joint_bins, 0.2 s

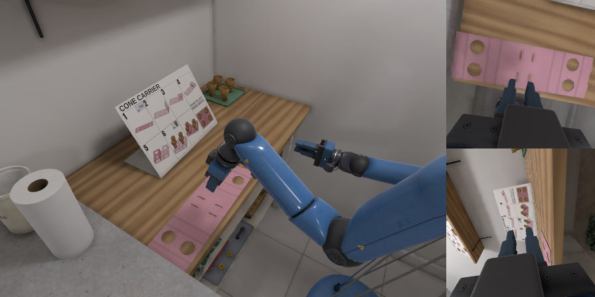R joints 4 -20 91 -39 24 126, 497 -190 940, 98 18 0, 0 0 -100, 20. L joints -2 13 107 -4 -101 10, 567 216 1009, 34 6 -94, 18 -98 0, 20. Torso joints 768. Base. Camera 193 610 1591, 50 -58 -64, -76 -65 0

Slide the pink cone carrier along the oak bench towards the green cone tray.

128 128 128 128 128 128 54 128 128 128 128 128 128 54 114 128 128 128
